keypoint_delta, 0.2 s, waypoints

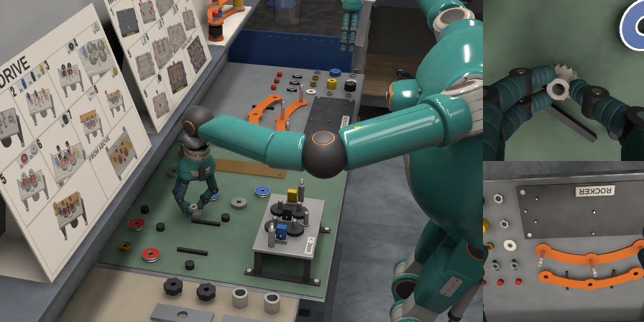R 313 666 1793, 0 100 0, -22 0 -98, 126, tips 0 -75 146, 12 74 147, -12 74 147. L -110 891 1278, -7 99 8, 92 3 39, 11, tips 0 12 145, 12 -15 147, -12 -16 146. Base. Camera 919, 0 52 86, 100 0 0

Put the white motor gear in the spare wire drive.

R500500500 L510484497490500496510500504t500494498i500507498m500506499 B500500500
